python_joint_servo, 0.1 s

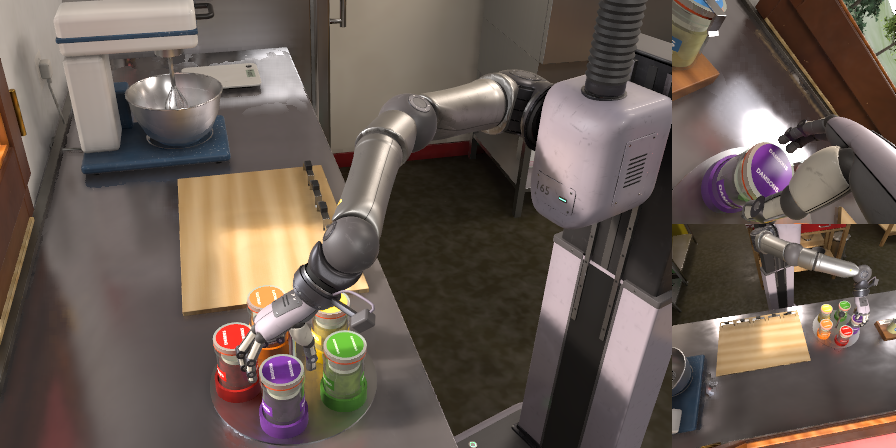R joints 101 -3 67 47 -101 -68 76, 664 52 974, 0 0 -100, 94 -34 0, 65, tips 13 0 105, 19 78 105, 5 78 105, -8 34 52. Torso joints 768. Base. Camera 964 690 1658, -44 -72 -55, -85 52 0
arm.servo_j([1.769, -0.056, 1.163, 0.816, -1.767, -1.186, 1.320])
arm.gripper.move(0.065)
arm.move_thumb(0.013, 0.000, 0.105)
arm.move_index(0.019, 0.078, 0.105)
arm.move_middle(0.005, 0.078, 0.105)
arm.move_ring(-0.008, 0.034, 0.052)
torso.move(0.768)
base.move(0.000, 0.000, 0.000)

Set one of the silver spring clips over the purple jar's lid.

arm.servo_j([1.862, 0.011, 1.177, 0.928, -1.730, -1.235, 1.326])
arm.gripper.move(0.055)
arm.move_thumb(0.013, 0.007, 0.105)
arm.move_index(0.019, 0.070, 0.105)
arm.move_middle(0.005, 0.070, 0.105)
arm.move_ring(-0.008, 0.034, 0.056)
